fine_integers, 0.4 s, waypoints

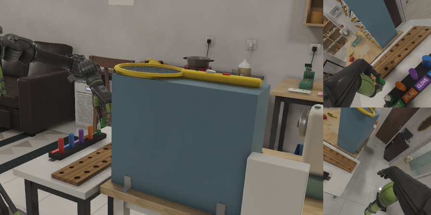R 482 -123 288, 0 0 -100, 100 0 0, 96, tips 15 -12 123, 21 106 124, 4 106 125, -13 107 122, -28 104 102. L 508 320 100, 5 -1 -100, -100 4 -5, 7, tips 15 -31 124, 16 -61 126, 7 -44 66, -10 -40 59, -21 -40 53. Base. Camera 1472 -647 538, -55 79 -27, 81 58 4
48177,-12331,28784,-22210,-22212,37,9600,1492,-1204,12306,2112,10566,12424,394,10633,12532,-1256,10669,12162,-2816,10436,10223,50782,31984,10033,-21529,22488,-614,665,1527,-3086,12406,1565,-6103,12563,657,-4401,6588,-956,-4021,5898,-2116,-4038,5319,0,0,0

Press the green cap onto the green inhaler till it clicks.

48200,-12329,28770,-22206,-22205,27,9600,1492,-1200,12307,2112,10562,12425,393,10631,12533,-1256,10666,12164,-2816,10434,10224,46766,33242,10666,-21560,22565,-559,0,1520,-3684,12232,1620,-5562,12358,652,-4399,6422,-1053,-4176,5721,-2075,-4101,5214,21,-3,-1
